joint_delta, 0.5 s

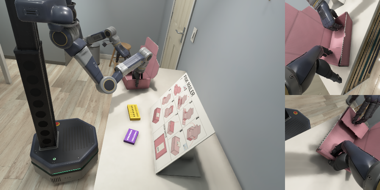R joints 23 45 -46 78 49 -101 -62, 491 -133 32, 2 -33 -94, -3 94 -33, 5, tips 16 35 123, 21 54 123, 5 56 125, -12 54 121, -28 56 109. L joints 46 36 -72 114 33 -83 -11, 450 97 76, 14 15 -98, -65 76 3, 96, tips 15 9 124, 21 -101 126, 4 -105 125, -13 -104 121, -28 -102 104. Torso joints 553. Base. Camera 118 -1091 660, 34 75 -56, 94 -32 15

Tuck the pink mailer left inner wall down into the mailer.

R498499495493493501502496t504537481i498476486m500498499r501496498l500500500 L442641603212937479052497t500500500i501498499m501506501r500500500l500500500 B500500500
